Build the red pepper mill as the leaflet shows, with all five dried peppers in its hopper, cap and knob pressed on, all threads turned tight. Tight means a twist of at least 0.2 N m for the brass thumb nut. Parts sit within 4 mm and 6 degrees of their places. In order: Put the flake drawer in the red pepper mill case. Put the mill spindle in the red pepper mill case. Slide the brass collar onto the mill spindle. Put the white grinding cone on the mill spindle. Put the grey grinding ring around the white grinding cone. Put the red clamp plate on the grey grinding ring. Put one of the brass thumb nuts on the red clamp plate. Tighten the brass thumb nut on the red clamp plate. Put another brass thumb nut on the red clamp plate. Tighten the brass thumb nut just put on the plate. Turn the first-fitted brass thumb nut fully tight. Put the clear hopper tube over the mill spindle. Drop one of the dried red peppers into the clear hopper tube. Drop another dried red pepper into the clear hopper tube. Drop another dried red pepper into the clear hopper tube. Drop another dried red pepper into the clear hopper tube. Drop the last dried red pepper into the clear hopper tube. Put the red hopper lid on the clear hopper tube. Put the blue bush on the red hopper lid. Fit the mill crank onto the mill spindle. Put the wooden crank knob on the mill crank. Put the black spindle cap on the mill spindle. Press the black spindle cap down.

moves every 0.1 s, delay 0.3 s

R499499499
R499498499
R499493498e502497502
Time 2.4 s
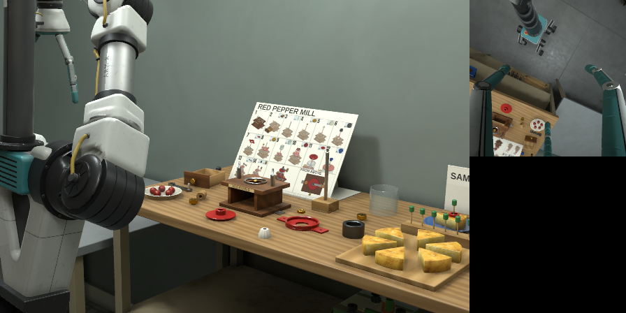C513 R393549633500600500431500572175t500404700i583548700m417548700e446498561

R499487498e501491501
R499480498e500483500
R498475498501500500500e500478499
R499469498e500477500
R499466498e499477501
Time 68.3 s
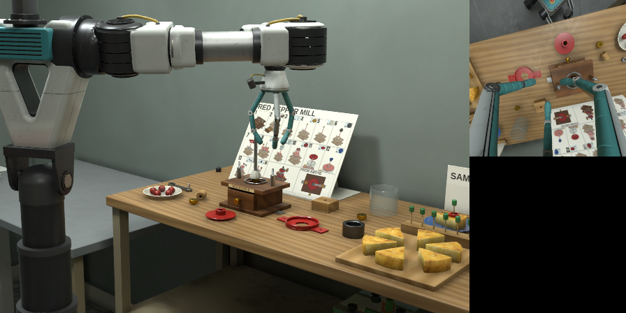C513 R530589687499600502491498600059t500464699i531518699m469518699e535516594

R542533460
R544532463499497499500
R546532465
R549532468499498499500
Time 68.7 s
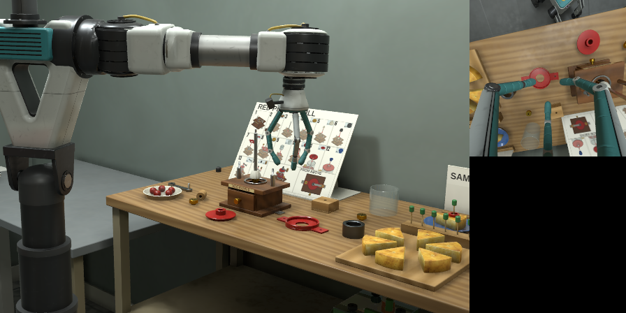C513 R542601672499600502488498599059t500464699i531518699m469518699e534519580

R550531470499498499500
R552530473500498499500
R551529476500498499500
R543526482500498499500
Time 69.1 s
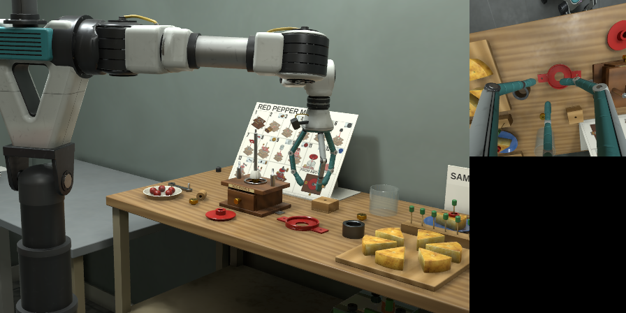C513 R558612661499600501486499599059t500464699i531518699m469518699e533520573

R533522487
R519517493
R509512496
R502508498
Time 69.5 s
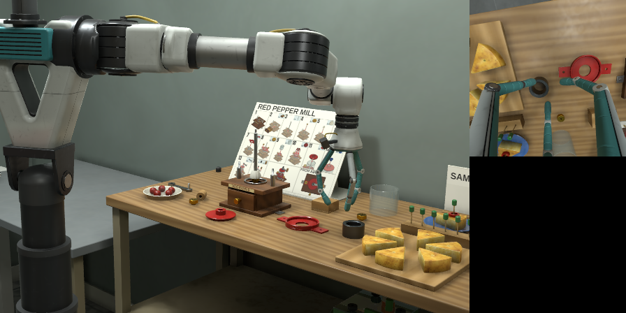C513 R575622653499600500483500599059t500464699i531518699m469518699e533521574

hold
R499501499
hold
R498499499
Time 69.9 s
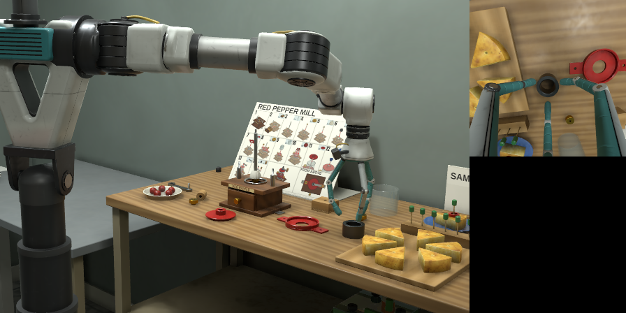C513 R580628651500600500483500598059t500464699i531518699m469518699e534522577

hold
hold
R499506501t500494500i505503500m494503500
R500513502t500493500i506503500m493504500
R500517502
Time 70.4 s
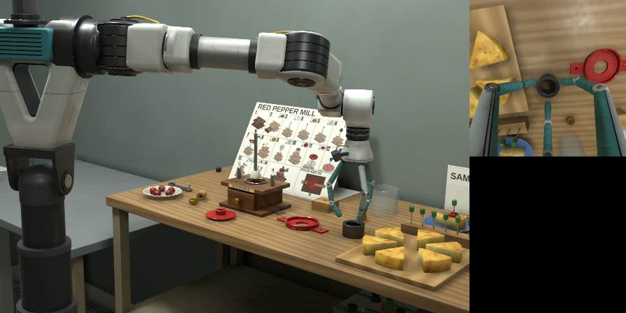C513 R580629651500600500483500598059t500464699i531518699m469518699e534522577

R500516501
R499512499
R498508500
hold
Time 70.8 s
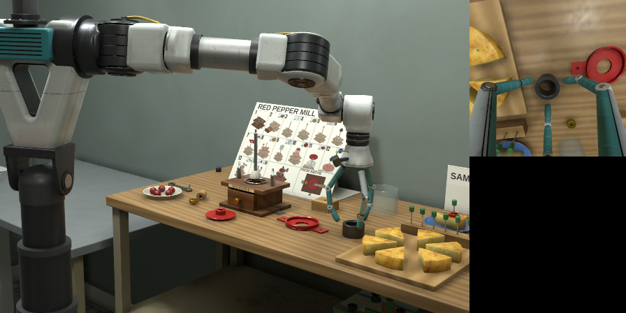C513 R581633652500600500483500598073t500457699i537521699m463522699e534522579

hold
hold
hold
Rt500503500i498499500m502499500
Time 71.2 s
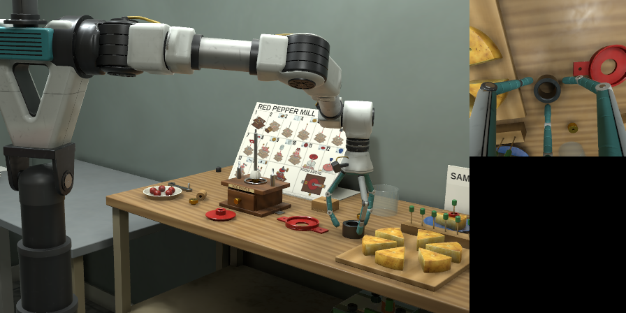C513 R581636652500600500483500598073t500457699i537521699m462522699e534523581

Rt500508500i493496500m507496500
Rt500512500i490494500m510494500
Rt500511500i490494500m510494500
Rt500502500i497499500m503498500
Rt500506498i492495498m508495498
Rt500512496i484490495m516491495
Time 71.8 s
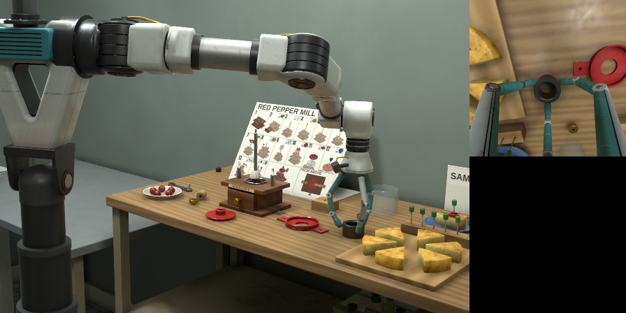C513 R581636652500600500483500598056t500466699i529517699m470517699e534523581

Rt500515496i482489495m519489495
R498496499m518490495
R498485499m517489495
R496472502
R489457508500499500500
